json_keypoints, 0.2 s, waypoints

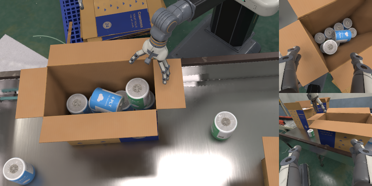R 644 -282 467, 31 86 -40, 93 -36 -4, 126, tips 0 -75 146, 12 74 147, -12 74 147. L 756 117 468, 33 -3 -94, 22 -97 11, 126, tips 0 75 145, 12 -74 147, -12 -74 146. Camera 1153 542 1580, -25 -32 -91, -67 74 -7
{"right": {"points": [606.3, -385.3, 514.8, 575.6, -255.9, 469.4, 712.1, -307.8, 464.3], "thumb": [0.0, -74.9, 145.6], "index": [11.5, 73.6, 146.7], "middle": [-11.5, 73.6, 146.7]}, "left": {"points": [715.5, 121.1, 580.6, 771.9, 46.4, 475.9, 739.4, 187.8, 459.3], "thumb": [0.0, 75.5, 145.1], "index": [11.5, -74.5, 146.7], "middle": [-11.5, -74.2, 146.4]}}

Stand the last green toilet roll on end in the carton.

{"right": {"points": [606.2, -385.2, 514.9, 575.6, -255.9, 469.3, 712.0, -307.9, 464.4]}, "left": {"points": [677.8, 168.7, 581.3, 736.6, 92.6, 479.0, 704.8, 233.9, 459.8], "thumb": [0.0, 75.5, 145.2], "index": [11.5, -74.3, 146.9], "middle": [-11.5, -74.1, 146.5]}}
